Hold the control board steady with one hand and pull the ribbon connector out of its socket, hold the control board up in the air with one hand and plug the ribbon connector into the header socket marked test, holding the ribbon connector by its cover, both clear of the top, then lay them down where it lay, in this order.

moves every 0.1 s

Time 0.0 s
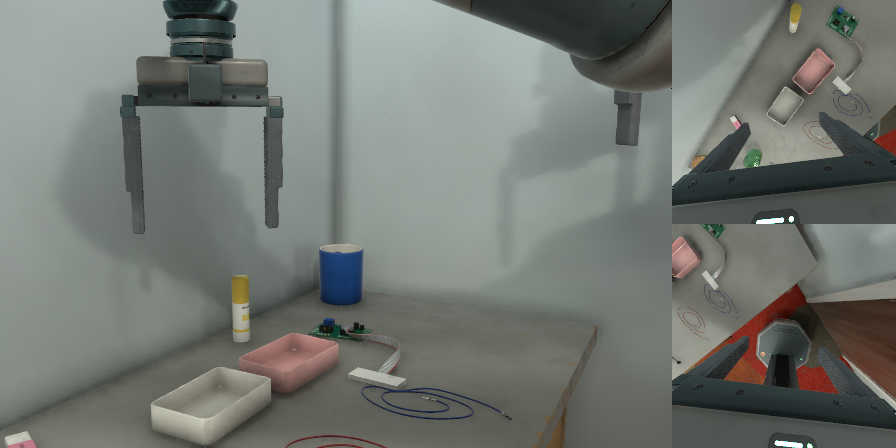C509 R597505433500600500596500527128e672400446 L466528421500600500596500527128e468456336

R501499499 L501499499
R494499499500501501500 L504499503502501500500
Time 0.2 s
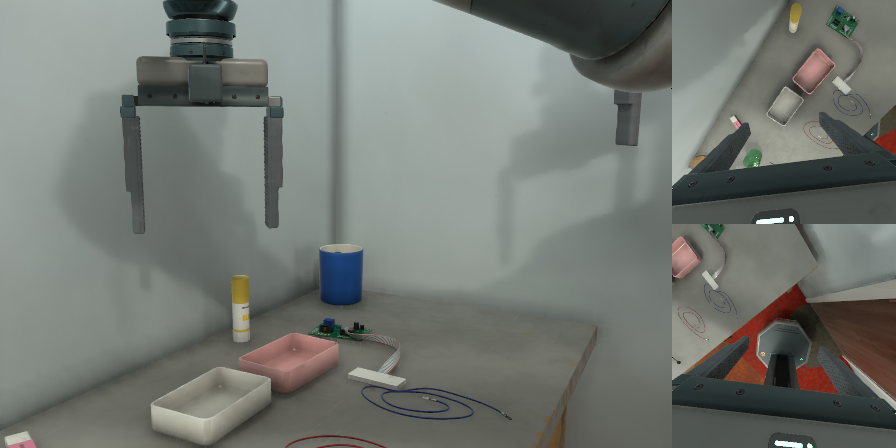C509 R597505433500600500596500527128e672400446 L466528421500600500596500527128e468456336

R483499499500503502500 L507499510505503500500
R467500502500506504500 L512500520508506500500
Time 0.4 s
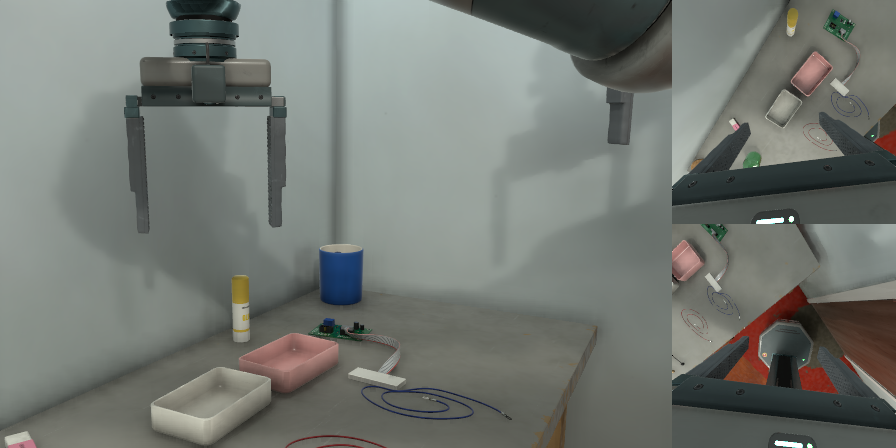C509 R593505433499600500597501525128e671400446 L467528423500600503597499525128e468456336

R453500505500509505460e465506497 L517501529512509500478
R443500510500511507460e461508497 L520501534514510499500
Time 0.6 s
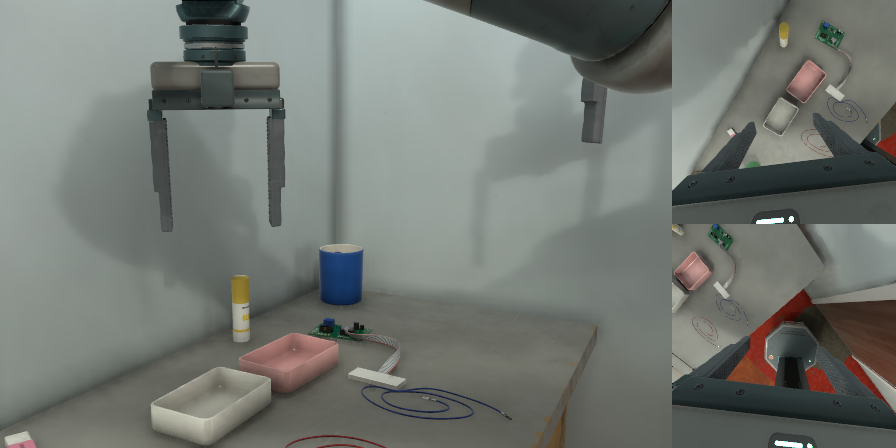C509 R587505434497600500598503521123e666401446 L469528426500600507598498521106e468456336

R440501515500512507460e459510497 L522501537516511499500
R440501519500512508460e461513500 L523501537516511499500
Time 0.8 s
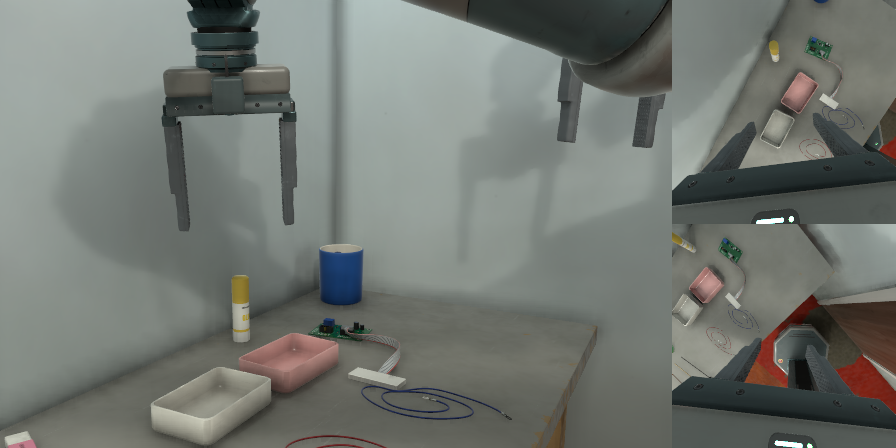C509 R574505437492600500599507513068e659402445 L473529434502598518599496513106e468458337

R441502522500512508460e462516501 L524501537516511499500
R442502525500512508477e463518503 L524501538516511499500
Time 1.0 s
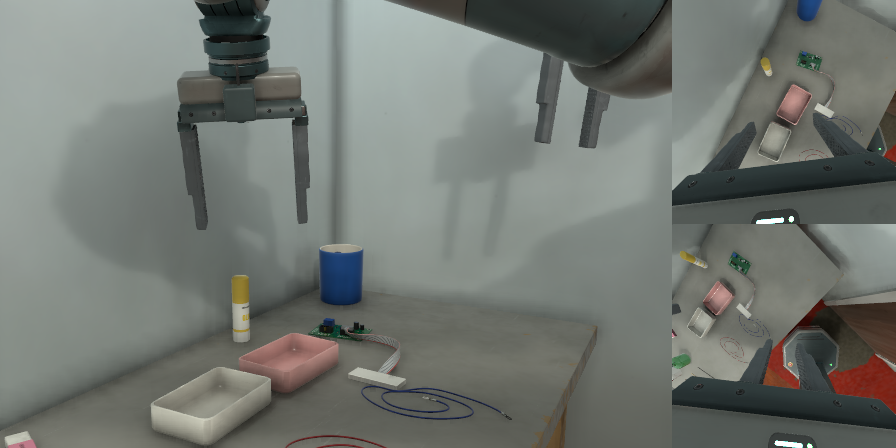C509 R564506441488599500599512506031e653404445 L477529440503596526600495507106e467459338

R443503527501512508500e463520503 L524501538517511499500
R444504530501512508500e464522504 L523501537517511499500
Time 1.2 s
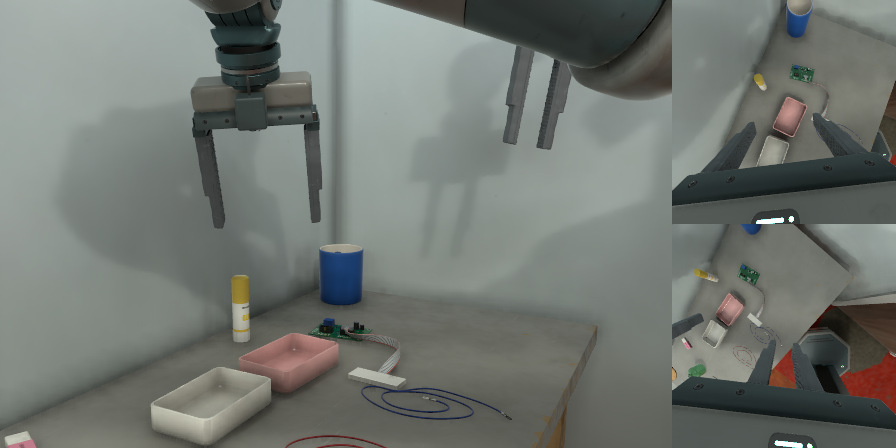C509 R557506444486599501599514501030e646408446 L479529445505594532600494501106e467459339

R445506532501512508500e464524504 L523502536517511499500
R447507534500512508500e465527505 L523502537517511499500
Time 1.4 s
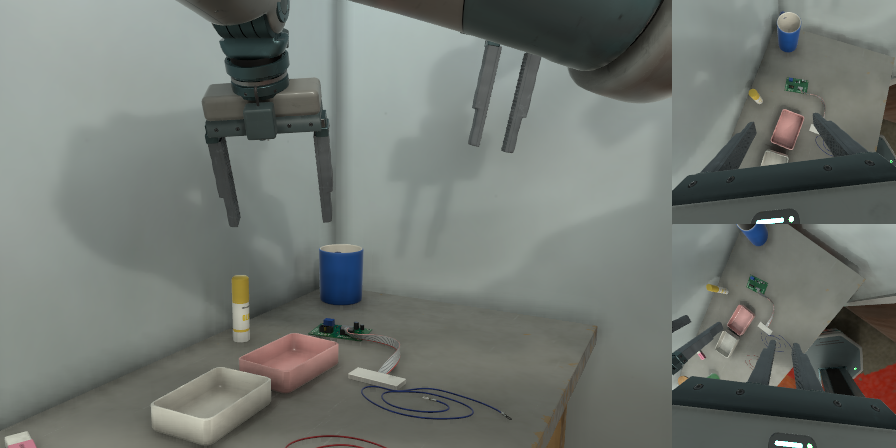C509 R545508451481598502598519492030e641411446 L484530453509590543600494493106e467460340

R448508536500512508500 L524502537516511499500
R450511538501512509500 L524502537516511499500
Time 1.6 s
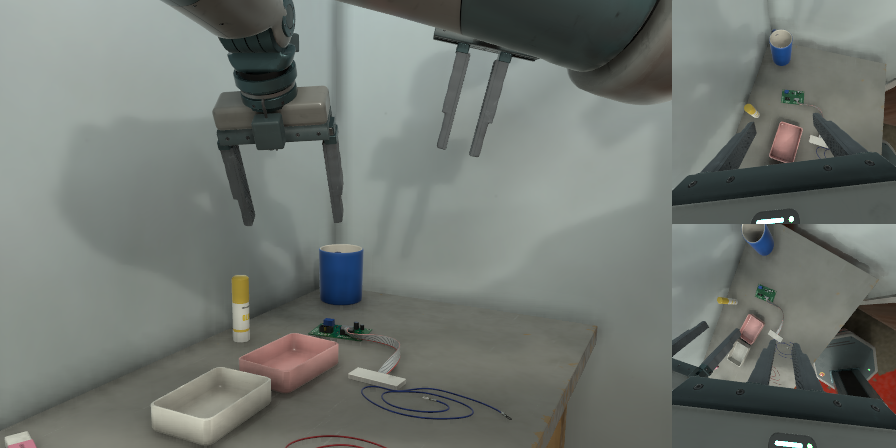C509 R536509457477597503596523486030e635416447 L487531460512586550599494486106e466461342

R452513539501512509500e469540514 L524502537517511499500
R455515541501512508500e471545517 L523503536517511499500
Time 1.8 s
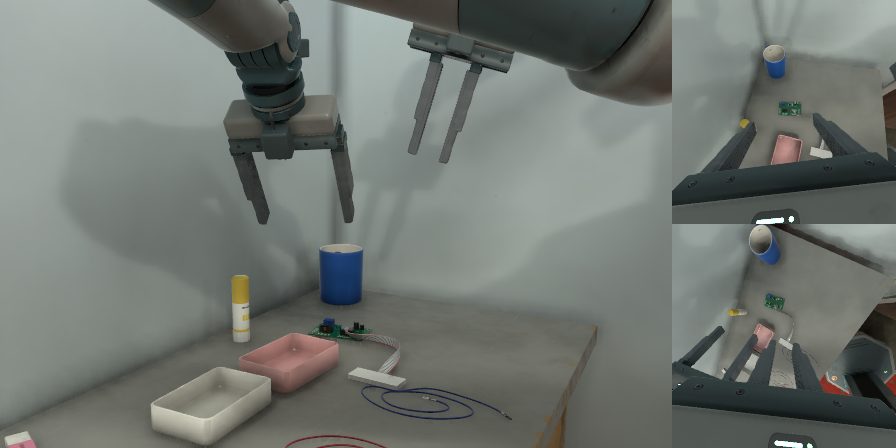C509 R528511463473596505594527479030e630422449 L491532466516581556598495479106e466460345

R458518543501512508500e473551521 L522503536517511499500
R463521542501511507500 L521503535516511499500
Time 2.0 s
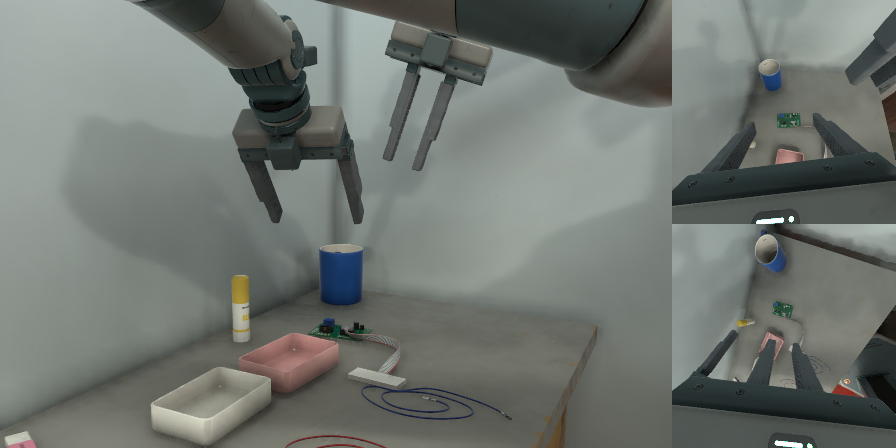C509 R522514468471595507592530474030e625430452 L494532470519577561597497474106e466461348

R471522540501509507500 L519504532514509500500
R480519532501506505500e483540511 L516503527510507500500
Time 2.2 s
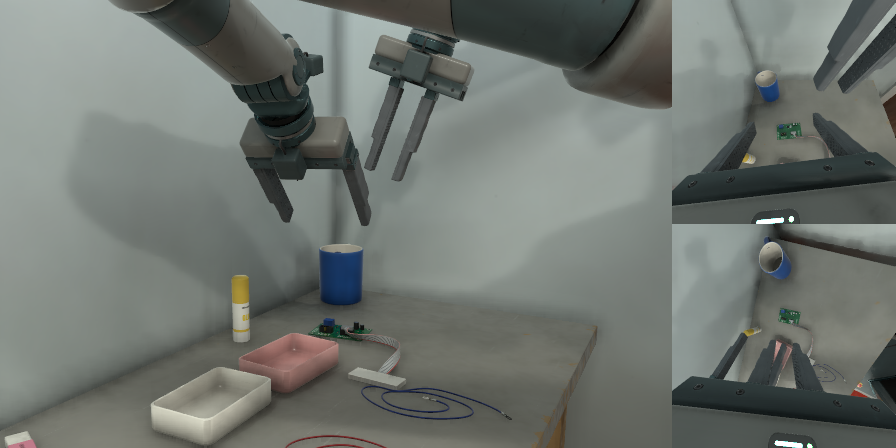C509 R516519477467594509589534468030e621437454 L497534478524571567594499467106e466461351

R488515524e489534510 L512502519
R494509514e492525507 L509500512
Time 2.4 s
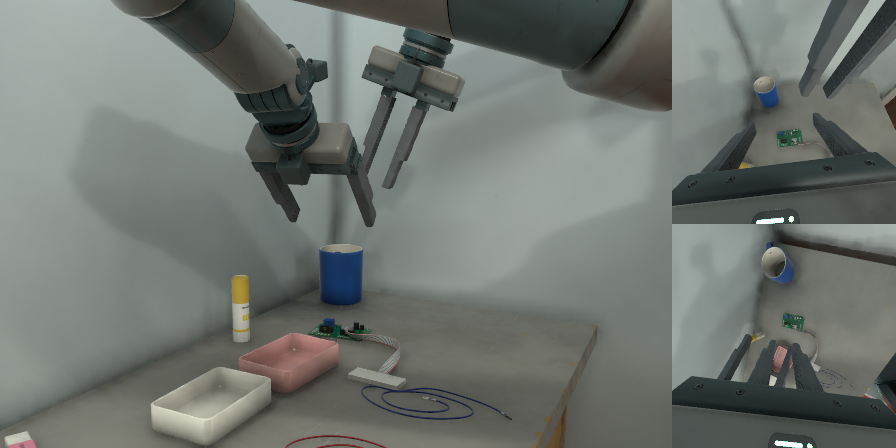C509 R513521481466594509588535467030e620443456 L499534481525569568594500465106e466461355

R498504507
L503499502
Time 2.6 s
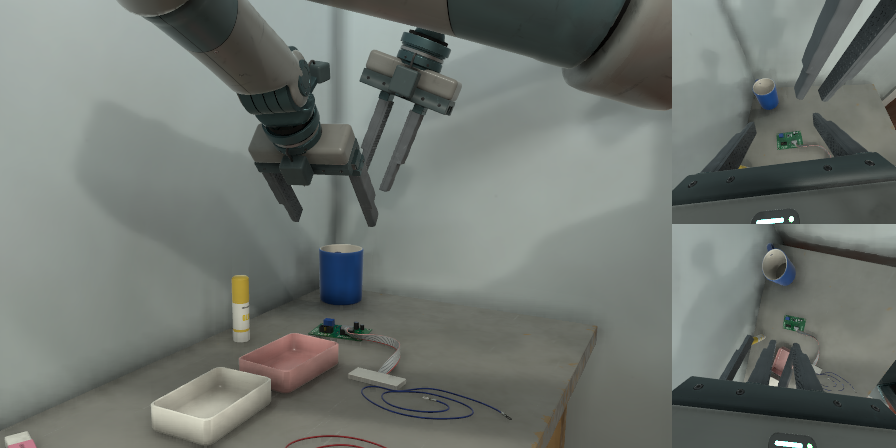C509 R513522482466593510587535467030e619445457 L500534482526569568594500465106e466460356

hold
R502499499
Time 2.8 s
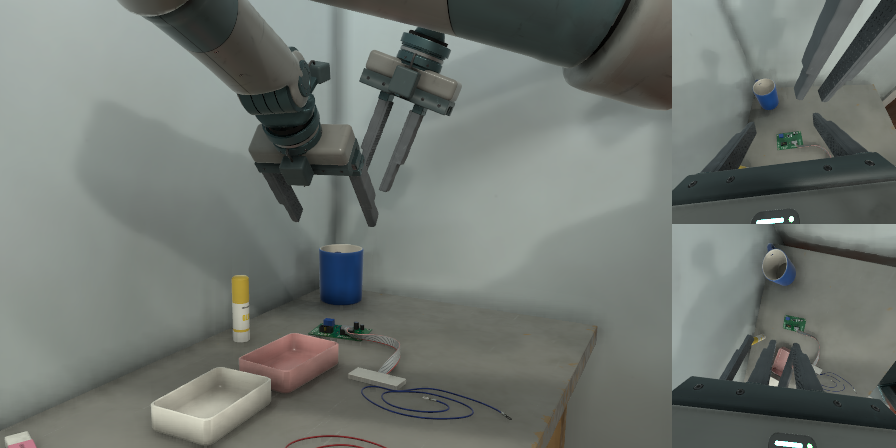C509 R513522482466593510587536467030e619445457 L500534482526568568594500465106e466460357

hold
hold
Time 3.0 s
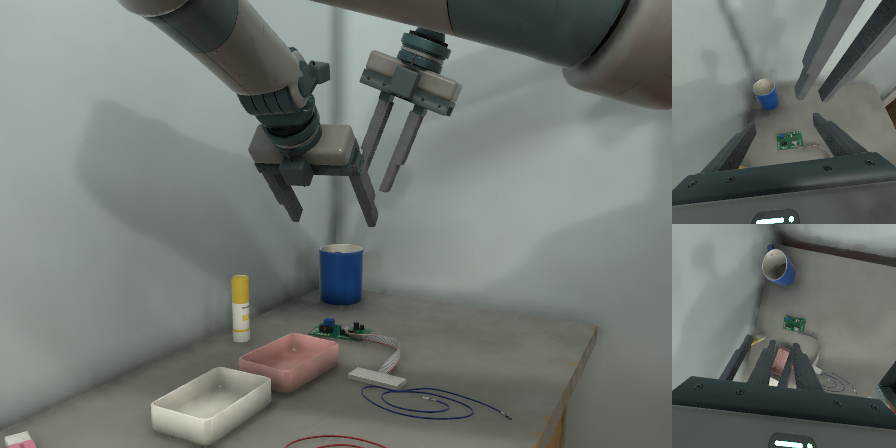C509 R513522482466593510587536467030e619445457 L500534482526568568594500465106e466460357

hold
R502498499 L502498498
R503497499 L503497497
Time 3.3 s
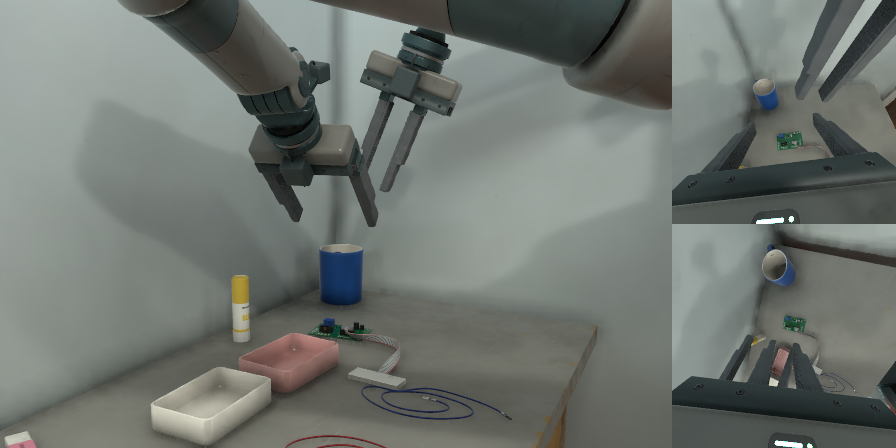C509 R513522482466593510587536467030e619445457 L500534482526568568594500465106e466460357

hold
hold
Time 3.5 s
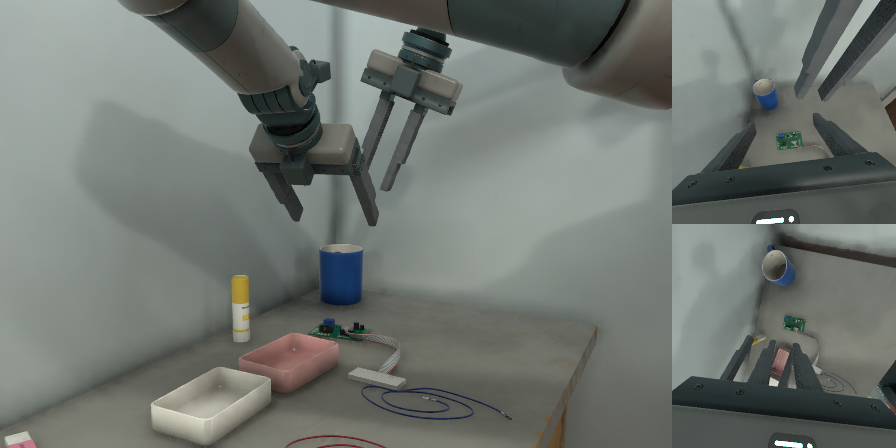C509 R513522482466593510587536467030e620445457 L500534482526568568594500465106e466460357

hold
hold
R502500499 L501500499
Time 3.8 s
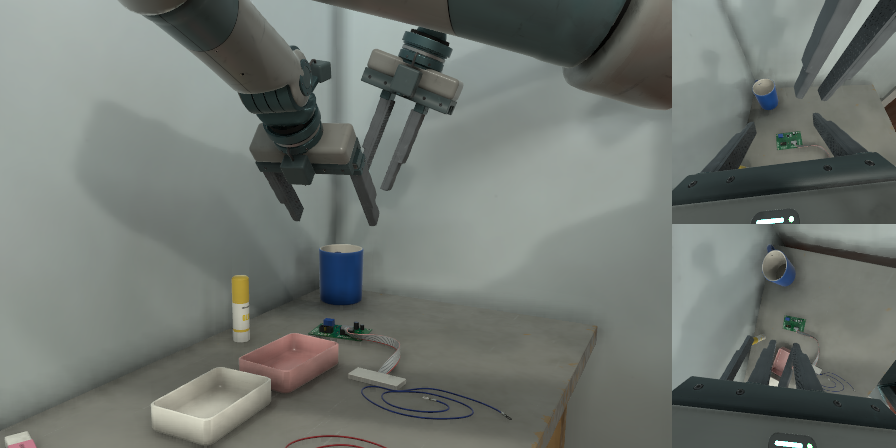C509 R513522482466593510587536467030e620445457 L500534482526568568594500465106e466460356

R502505498e497510499 L502504499e500508502
R502512499e497517499 L502511499e500515501
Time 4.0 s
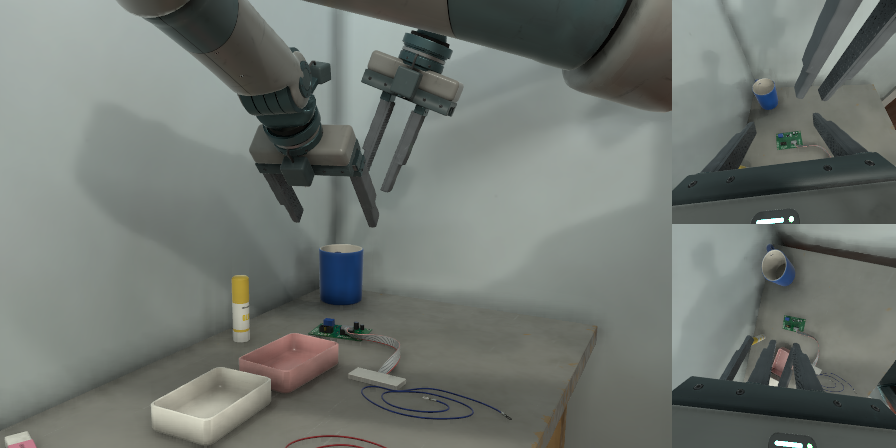C509 R513522482466593510587536467030e620445457 L500534482526568568594500465106e466460357

R501520499e497526499 L502520499e500524501
R501527499e496532500 L501527500e500528502
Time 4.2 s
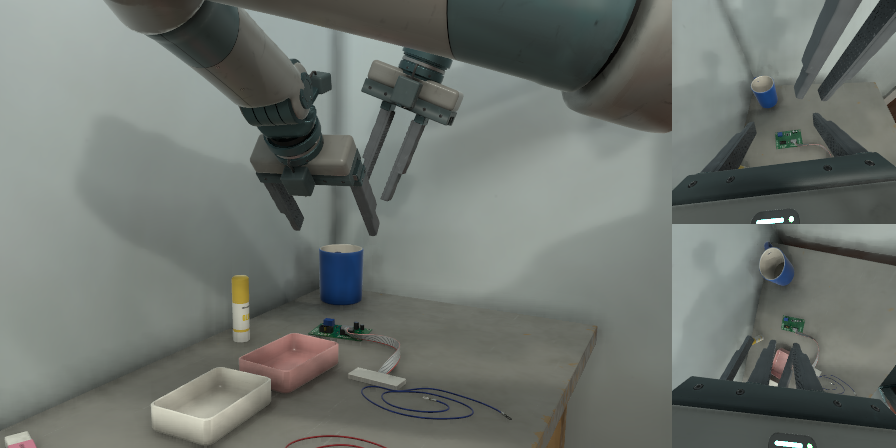C509 R513526482466593510587536467030e620448457 L500539482526568568594500465106e466463356

R501533499e496536501 L501533499e499531503
R501532499e497534501 L501532499e500530503
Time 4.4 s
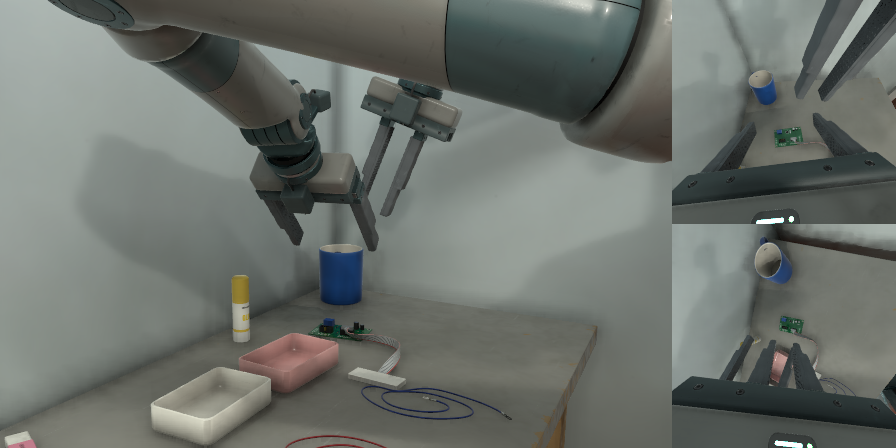C509 R513531482466593510587536467030e619453457 L500543482526568568594500465106e466468357

R502528499e497532500 L502529499e500528502
R502527499e497532500 L502527499e500528502
